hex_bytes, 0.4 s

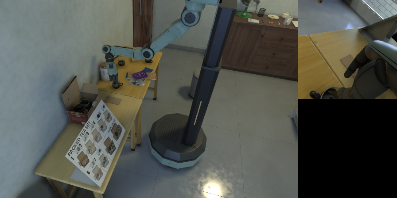R -233 1064 1344, 9 100 1, 22 -1 -98, 13, tips 19 33 148, 21 79 149, 8 52 90, -13 49 80. Base. Camera 1881, 3 68 73, 100 -4 0

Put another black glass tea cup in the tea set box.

7D68029EC80F7F4802E1C800800800800800800800800800800800800800800800
